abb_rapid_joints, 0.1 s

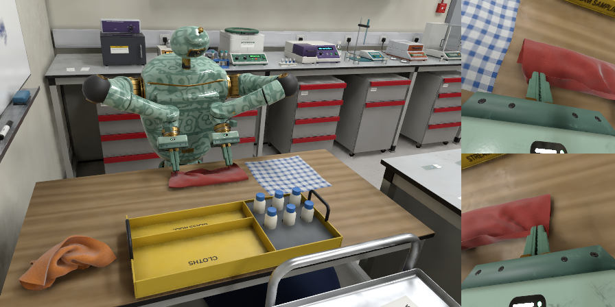R joints 128 26 -122 142 -164 99 95, 471 -113 836, 66 -1 -75, -2 -100 -1, 2. L joints 125 24 -117 139 -164 102 91, 479 95 837, 65 1 -76, 2 -100 0, 2. Torso joints 166. Base. Camera 1590 -311 1462, -84 31 -44, 32 94 5
T_ROB_R: MoveAbsJ [128.4,25.9,-121.7,142.4,-163.5,99.3,95.2], vmax, fine, tool0;
T_ROB_R: g_MoveTo 1.7;
T_ROB_L: MoveAbsJ [124.8,24.1,-117.2,139.0,-163.5,102.4,91.2], vmax, fine, tool0;
T_ROB_L: g_MoveTo 1.6;
Set_torso [165.9];
Set_base [0.0,0.0,0.0];

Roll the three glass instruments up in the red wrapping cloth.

T_ROB_R: MoveAbsJ [128.4,25.9,-121.6,142.5,-163.4,99.3,95.2], vmax, fine, tool0;
T_ROB_R: g_MoveTo 2.8;
T_ROB_L: MoveAbsJ [125.0,24.0,-117.5,139.1,-163.2,102.0,91.6], vmax, fine, tool0;
T_ROB_L: g_MoveTo 2.7;
